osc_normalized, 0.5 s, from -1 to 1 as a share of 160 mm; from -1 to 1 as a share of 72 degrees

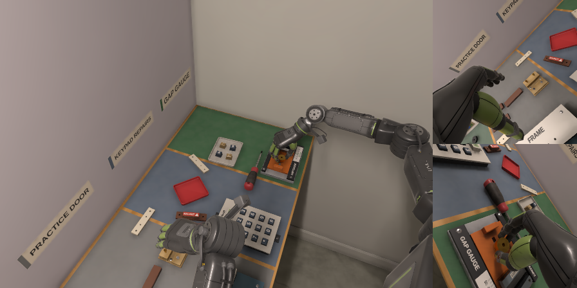R 534 -440 905, 0 0 -100, 71 71 0, 21, tips 15 28 124, 24 64 125, 6 64 125, -9 41 57, -21 40 52. L 526 129 1100, 0 0 -100, -100 0 0, 96, tips 15 12 123, 21 -106 124, 4 -106 125, -13 -107 122, -28 -104 102. Base. Camera 279 367 1803, 40 -57 -71, -82 -58 0

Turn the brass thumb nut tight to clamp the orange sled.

[-0.002, -0.002, -0.001, -0.001, -0.002, -0.273, 0.88, 0.011, 0.045, -0.021, -0.002, -0.020, -0.009, -0.002, -0.028, -0.013, -0.005, 0.011, -0.006, -0.002, 0.006, -0.006, 0.000, 0.000, 0.000, 0.000, 0.000, 0.000, -1.00, 0.000, 0.000, 0.000, 0.000, 0.000, 0.000, 0.000, 0.000, 0.000, 0.000, 0.000, 0.000, 0.000, 0.000, 0.000, 0.000, 0.000, 0.000]
